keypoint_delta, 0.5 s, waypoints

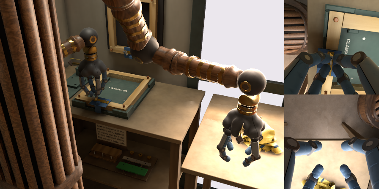R 323 758 841, 0 100 0, -38 0 93, 65, tips 0 -42 179, 42 0 179, 0 42 179, -42 0 179. L -237 804 1342, 1 100 1, -49 0 87, 15, tips 0 17 179, 17 1 179, 0 -17 179, -18 -1 179. Base. Camera 895, -1 52 85, 100 1 0

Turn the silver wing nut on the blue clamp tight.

R499500500499499505503499496t500500500i499500500m500500500r500500500 L500499500498499493502500507t500499499i501500500m500500499r501501500 B500501500
